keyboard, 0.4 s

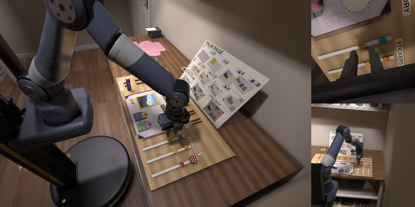R 74 517 330, 0 100 0, 94 0 35, 24. Base. Camera 594, 1 72 70, 100 -1 0

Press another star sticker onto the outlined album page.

> a1 f21 s4 z7
